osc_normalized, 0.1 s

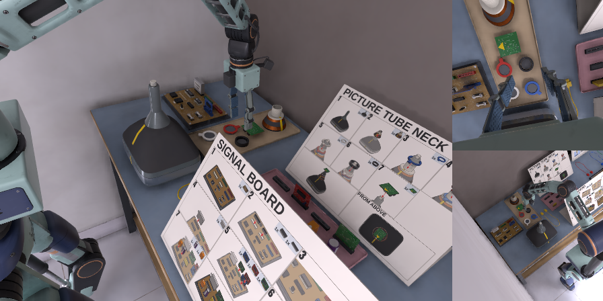R 646 95 116, 10 0 -99, 2 -100 0, 65. Base. Camera 182 -525 624, 43 64 -64, 86 -51 6

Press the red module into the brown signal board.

[0.004, -0.189, 0.003, -0.003, -0.029, -0.002, 0.06, 0.000, 0.000, 0.000]
